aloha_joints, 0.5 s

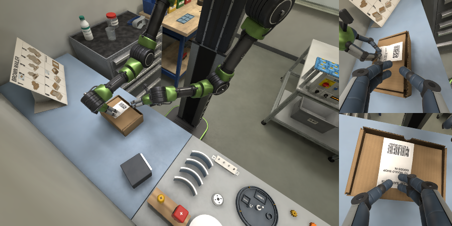R joints -2 33 56 -33 -103 -111, 579 -241 943, -41 10 -91, -16 97 18, 9, tips 0 -14 145, 12 14 146, -12 11 146. L joints -30 8 95 37 -99 10, 468 -148 987, 35 -70 -63, -86 3 -51, 14, tips 0 16 145, 12 -15 146, -12 -15 147. Torso joints 750. Base. Camera 828 301 1711, -49 -29 -82, -59 80 7
[-0.525, 0.133, 1.654, 0.646, -1.734, 0.167, 0.11, 0.000, 0.016, 0.145, 0.012, -0.015, 0.146, -0.012, -0.015, 0.147, -0.043, 0.583, 0.973, -0.583, -1.799, -1.930, 0.07, 0.000, -0.014, 0.145, 0.012, 0.014, 0.146, -0.012, 0.011, 0.146, 0.750, 0.000, 0.000, 0.000]

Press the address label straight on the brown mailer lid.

[-0.307, -0.001, 1.900, 0.602, -1.909, 0.040, 0.11, 0.000, 0.017, 0.145, 0.012, -0.015, 0.146, -0.012, -0.015, 0.147, -0.039, 0.581, 0.947, -0.572, -1.778, -1.921, 0.21, 0.000, -0.030, 0.150, 0.012, 0.014, 0.147, -0.012, 0.014, 0.147, 0.749, 0.000, 0.000, 0.000]
